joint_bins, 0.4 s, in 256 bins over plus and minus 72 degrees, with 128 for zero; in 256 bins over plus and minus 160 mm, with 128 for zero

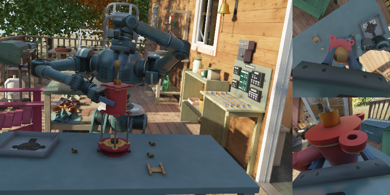R joints 89 27 -95 93 -34 20 -61, 502 110 248, 12 96 -27, 99 -12 1, 94. L joints 122 31 -87 86 -74 94 30, 502 108 399, 30 -14 -94, -47 -88 -2, 38. Torso joints 384. Base. Camera 1737 418 587, -96 -14 -24, -16 98 7

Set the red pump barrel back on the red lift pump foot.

125 128 128 128 127 128 126 195 126 130 127 132 127 126 129 66 128 128 128 128
